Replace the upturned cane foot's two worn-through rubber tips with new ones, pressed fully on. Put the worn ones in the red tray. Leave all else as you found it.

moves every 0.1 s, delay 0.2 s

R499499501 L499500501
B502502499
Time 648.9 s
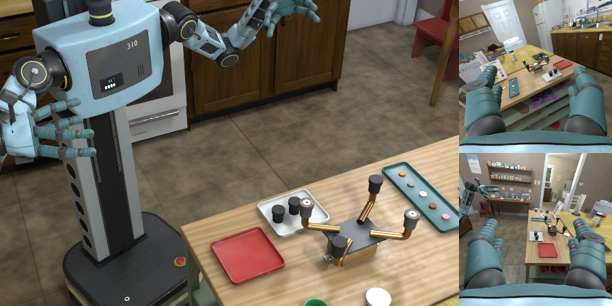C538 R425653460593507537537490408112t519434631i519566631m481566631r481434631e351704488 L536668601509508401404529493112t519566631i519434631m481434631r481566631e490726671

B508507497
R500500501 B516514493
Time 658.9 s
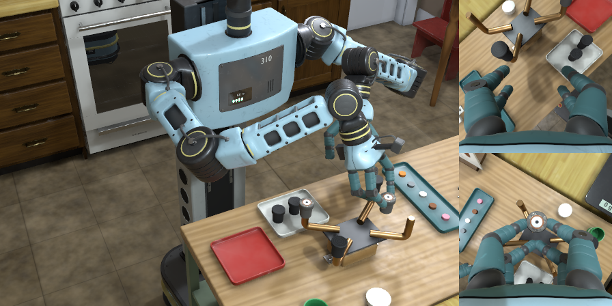C538 R569699461538588473443500418024t519482630i519522631m481505626r481495626e479685479 L564709506489580441406511532078t519547631i519453631m481453631r481547631e614704587

R425498498501510501500e435497489 L461525499515500500500
R426504499501511501500e432496494 L463520492514500500500
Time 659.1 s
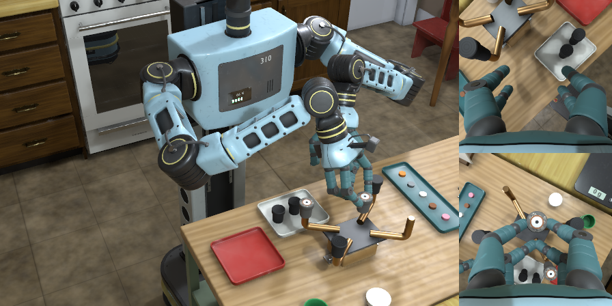C538 R554697460537588471438500422024t519482630i519522631m481505626r481495626e470687476 L553716507489586449406508534078t519547631i519453631m481453631r481547631e611705579

R427512499501512501500e431500499 L464517487512500500500
R430523500501512501500 L466514483510501500500e477493463
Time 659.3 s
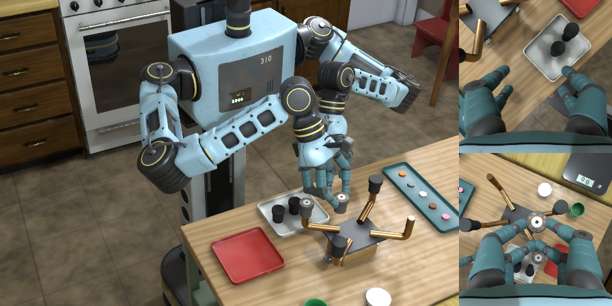C538 R542697460535588468434500425024t519482630i519522631m481505626r481495626e460687474 L547720507489590457406505534078t519547631i519453631m481453631r481547631e608707573

R435534499501512501500 L470511483508501500500e480487467
R443544500501511501500 L476507484507500500500e484484474
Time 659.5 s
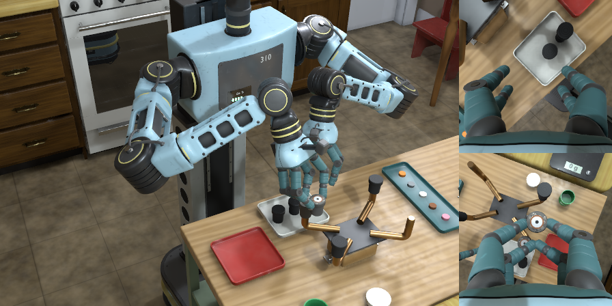C538 R531699460533588466429500430024t519482630i519522631m481505626r481495626e448687473 L542723505489592463406503535078t519547631i519453631m481453631r481547631e603706567

R451553501501510501500 L481505489506500500500
R462557501501509501500 L488503493
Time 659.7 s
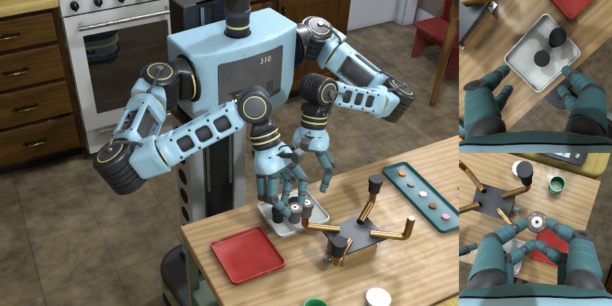C538 R520704459531588464424500435024t519482630i519522631m481505626r481495626e437688475 L537724502490594468406502535078t519547631i519453631m481453631r481547631e600705561

R471556501501508501500e466518519
R481548501500506501500e479514514
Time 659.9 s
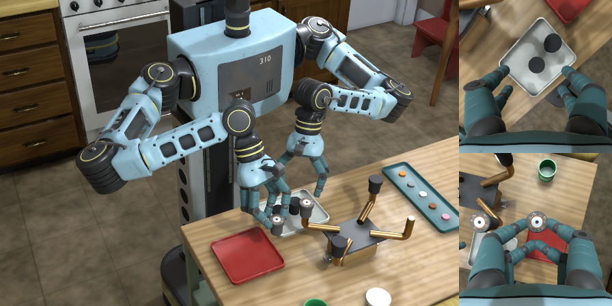C538 R512713459529588463421500439024t519482630i519522631m481505626r481495626e427691478 L534725500490595471406501535078t519547631i519453631m481453631r481547631e597703557

R487537502500505501500e487510510
R493521502e494505505
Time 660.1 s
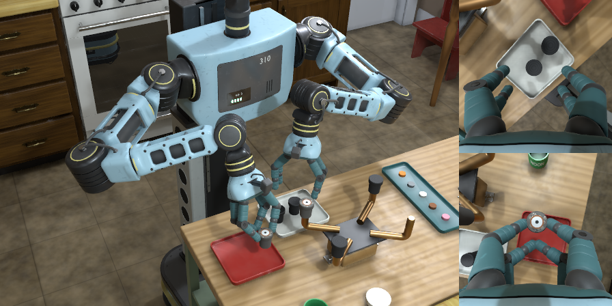C538 R508722459527589462418500443024t519482630i519522631m481505626r481495626e420693481 L533726499490595472406500535078t519547631i519453631m481453631r481547631e596703556

R497510502
hold
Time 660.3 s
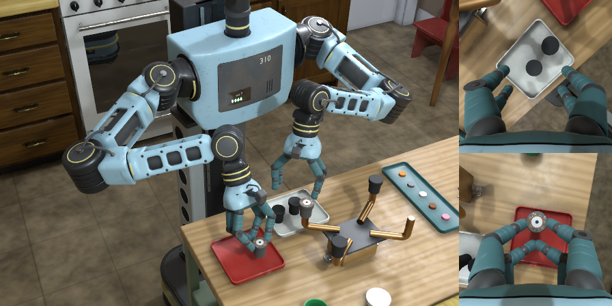C538 R506728459526589461417500445024t519482630i519522631m481505626r481495626e417695483 L533726499490595472406500535078t519547631i519453631m481453631r481547631e596702556

R500500501
hold
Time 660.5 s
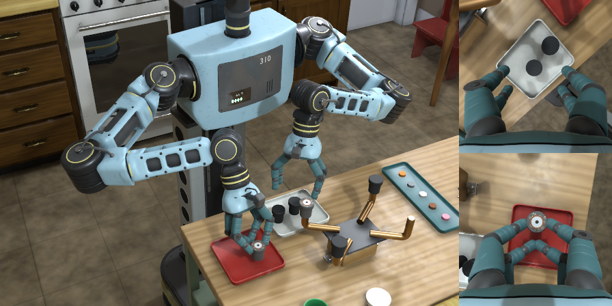C538 R505730459525589461416500445024t519482630i519522631m481505626r481495626e417696484 L533726499490595472406500535078t519547631i519453631m481453631r481547631e596703556

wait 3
R501499502 L500499502
R502499502 L501499503
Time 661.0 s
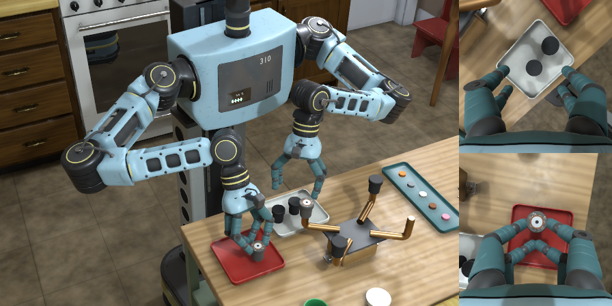C538 R505730459525589461416500445024t519482630i519522631m481505626r481495626e416696484 L533726499490595472406500535078t519547631i519453631m481453631r481547631e596703556

hold
hold
L500499502
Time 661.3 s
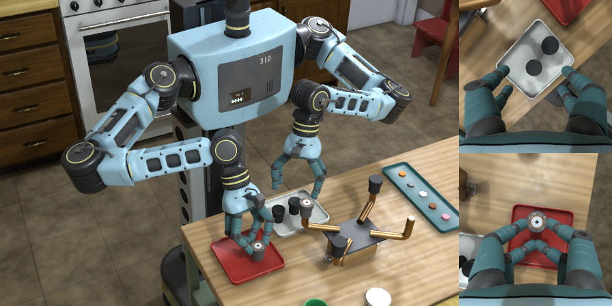C538 R505730459525589461416500445024t519482630i519522631m481505626r481495626e417696484 L533726499490595472406500535078t519547631i519453631m481453631r481547631e596703556

hold
hold
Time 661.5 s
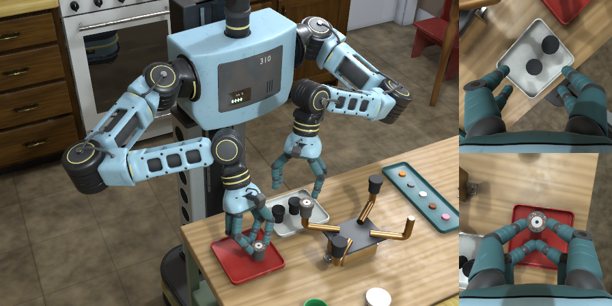C538 R506730459525589461416500445024t519482630i519522631m481505626r481495626e417696484 L533726500490595472406500535078t519547631i519453631m481453631r481547631e596703556

R501505502499500502500
R502510502497499503500
R502513502
R501512502
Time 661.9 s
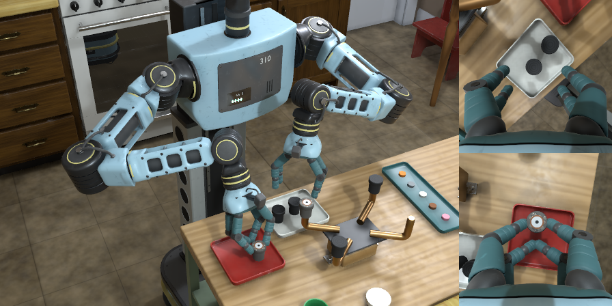C538 R506730459525589461416500445024t519482630i519522631m481505626r481495626e417696484 L533726500490595472406500535078t519547631i519453631m481453631r481547631e596703556

R500508502499500501500
hold
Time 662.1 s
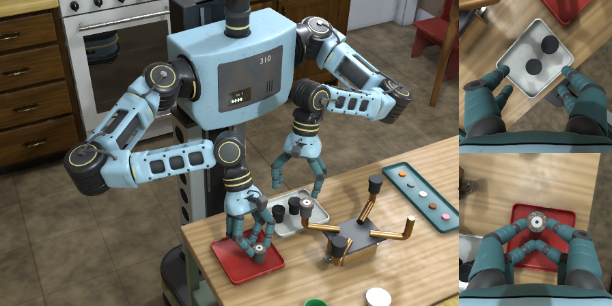C538 R506733459523588460417497445024t519482630i519522631m481505626r481495626e418697483 L533726500490595472406500535078t519547631i519453631m481453631r481547631e596703556

hold
hold
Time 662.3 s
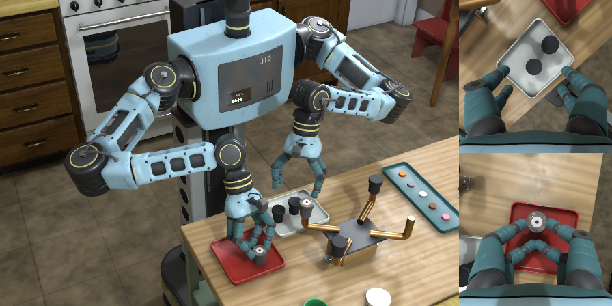C538 R506734459523588459417496445024t519482630i519522631m481505626r481495626e418698484 L533726500490595472406500535078t519547631i519453631m481453631r481547631e596703556

hold
R500499501500499500500t500519492i501469486m500482488r500518488 L501507500t500488500i500511500m500511500r500489500
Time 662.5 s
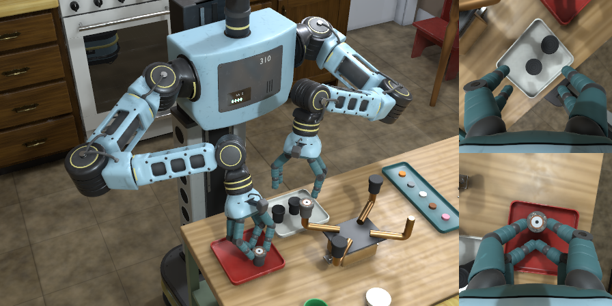C538 R506735459523588459417496445024t519482630i519522631m481505626r481495626e418698484 L533726500490595472406500535078t519547631i519453631m481453631r481547631e596703556

R500499501500498500500t500501500i500501500m500501500r500501500 L501515500
Rt500498500i500502500m500502500r500498500 L501520500t500488500i500511500m500511500r500489500
Rt500496500i500504500m500504500r500496500 L501520501t500488500i500511500m500511500r500489500
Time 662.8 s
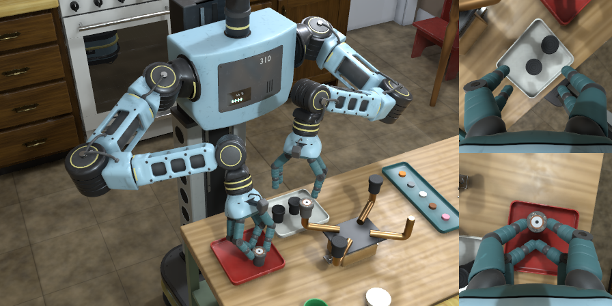C538 R506735459523588459417496445024t519482630i519522631m481505626r481495626e418698484 L533726500490595472406500535076t519546631i519454631m481454631r481546631e596703556

Rt500489500i500508499m500514502r500485502 L501515501t500488500i500512500m500512500r500488500
Rt500475500i500522499m500529504r500470504 L501511501t500488500i500512500m500512500r500488500
